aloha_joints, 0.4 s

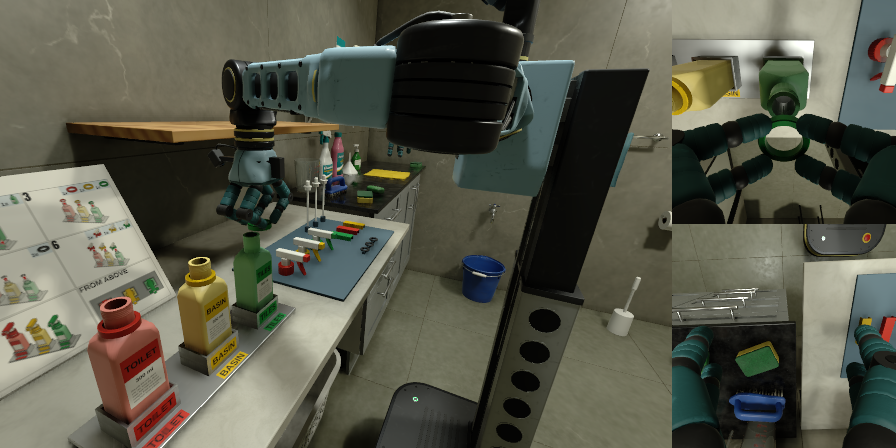R joints 154 90 -138 127 -80 102 129, 347 -347 255, 0 0 -100, 0 100 0, 112, tips 19 -66 131, 19 66 131, -19 66 131, -19 -66 131. L joints 65 89 -62 114 -89 93 -63, 390 406 188, 0 0 -100, 3 -100 0, 16, tips 19 16 108, 19 -16 108, -19 -16 109, -19 16 109. Torso joints 768. Base. Camera 70 795 376, 39 -86 -34, -90 -43 4
[1.132, 1.551, -1.088, 1.992, -1.557, 1.617, -1.101, 0.14, 0.019, 0.016, 0.108, 0.019, -0.016, 0.108, -0.019, -0.016, 0.109, -0.019, 0.016, 0.109, 2.680, 1.567, -2.401, 2.224, -1.395, 1.789, 2.245, 1.00, 0.019, -0.066, 0.131, 0.019, 0.066, 0.131, -0.019, 0.066, 0.131, -0.019, -0.066, 0.131, 0.768, 0.000, 0.000, 0.000]

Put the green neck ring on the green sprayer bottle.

[1.099, 1.491, -1.109, 1.929, -1.609, 1.575, -1.110, 0.00, 0.019, 0.009, 0.104, 0.019, -0.006, 0.101, -0.019, -0.005, 0.101, -0.019, 0.006, 0.102, 2.681, 1.570, -2.400, 2.226, -1.395, 1.792, 2.246, 1.00, 0.019, -0.066, 0.131, 0.019, 0.066, 0.131, -0.019, 0.066, 0.131, -0.019, -0.066, 0.131, 0.768, 0.000, 0.000, 0.000]
